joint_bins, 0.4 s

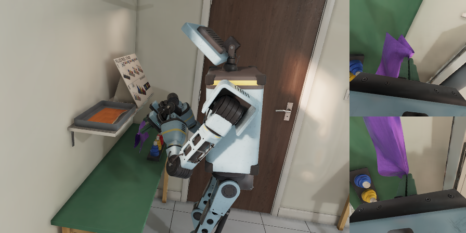R joints 18 6 -15 131 2 -92 96, 451 -169 274, 73 12 -67, 65 16 74, 2. L joints 34 2 -55 120 -17 -105 -25, 416 8 274, 75 1 -66, 63 28 72, 2. Torso joints 519. Base. Camera 62 1219 804, 14 -93 -33, -98 -18 9

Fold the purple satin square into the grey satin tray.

128 128 129 128 129 128 128 8 128 128 128 127 128 128 128 0 128 120 153 134
